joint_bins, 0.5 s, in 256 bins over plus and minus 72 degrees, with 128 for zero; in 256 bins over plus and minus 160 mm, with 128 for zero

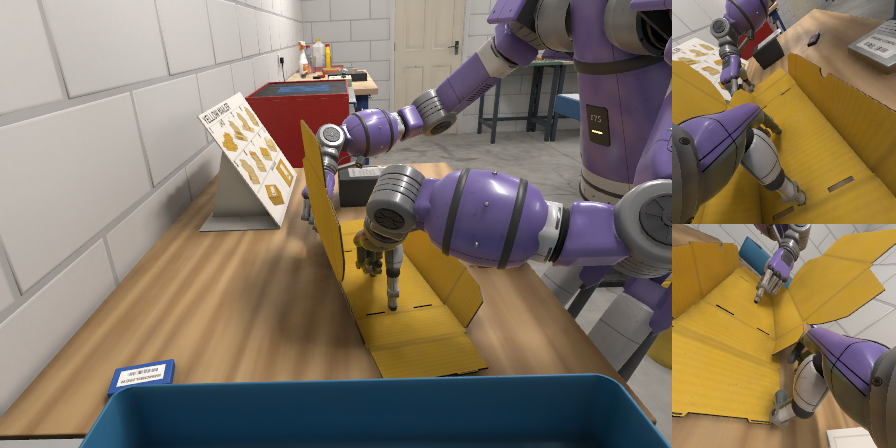R joints 52 40 -34 75 93 -57 -75, 532 -192 809, 18 19 -96, 30 92 24, 29, tips 16 17 107, 16 78 107, 6 44 74, -10 40 66. L joints 55 28 -40 88 71 -76 -57, 466 71 814, 1 0 -100, -3 100 0, 64, tips 15 7 124, 15 -101 125, 7 -44 74, -10 -40 66. Torso joints 456. Base. Camera 650 695 1210, -16 -91 -39, -98 19 -4

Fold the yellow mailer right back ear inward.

113 135 122 163 104 151 154 77 128 128 128 128 128 128 128 128 128 128 128 128 128 128 128 128 128 128 128 131 129 125 128 129 130 128 128 128 128 128 128 128 128 128 128 128
